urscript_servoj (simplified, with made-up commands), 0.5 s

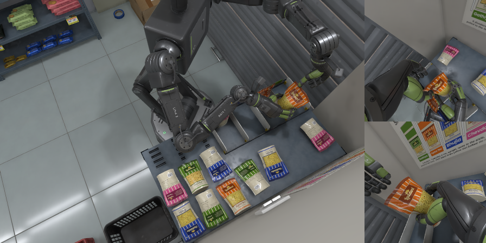R joints 40 38 -54 121 0 -65 134, 549 -80 177, 58 71 -41, 77 -64 -2, 62, tips 15 9 125, 24 86 125, 6 85 125, -10 40 65, -21 39 58. L joints 105 -5 -84 44 82 -100 87, 578 -43 293, -25 -28 -93, -73 -57 37, 46, tips 15 -16 124, 21 -77 125, 4 -77 125, -12 -78 121, -28 -80 109. Torso joints 461. Base. Camera 388 -696 1170, -20 33 -92, 91 42 -4
right: servoj([0.6916, 0.6653, -0.9386, 2.1057, -0.0082, -1.1279, 2.3375])
right: rq_move(91)
right: set_thumb([0.015, 0.009, 0.125])
right: set_index([0.024, 0.086, 0.125])
right: set_middle([0.006, 0.085, 0.125])
right: set_ring([-0.010, 0.040, 0.065])
right: set_little([-0.021, 0.039, 0.058])
left: servoj([1.8259, -0.0898, -1.4692, 0.7652, 1.4229, -1.7388, 1.5191])
left: rq_move(134)
left: set_thumb([0.015, -0.016, 0.124])
left: set_index([0.021, -0.077, 0.125])
left: set_middle([0.004, -0.077, 0.125])
left: set_ring([-0.012, -0.078, 0.121])
left: set_little([-0.028, -0.080, 0.109])
set_torso([0.461])
set_base([0.000, 0.000, 0.0000])

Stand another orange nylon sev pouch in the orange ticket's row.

right: servoj([0.6921, 0.6636, -0.9394, 2.1035, -0.0087, -1.1272, 2.3366])
right: rq_move(95)
right: set_index([0.024, 0.084, 0.125])
right: set_middle([0.007, 0.084, 0.125])
left: servoj([1.8115, -0.1348, -1.4836, 0.6822, 1.4098, -1.7397, 1.4918])
left: rq_move(92)
left: set_thumb([0.015, -0.008, 0.124])
left: set_index([0.021, -0.085, 0.125])
left: set_middle([0.004, -0.085, 0.125])
left: set_ring([-0.012, -0.086, 0.121])
left: set_little([-0.028, -0.088, 0.109])
set_base([0.000, 0.000, 0.0004])
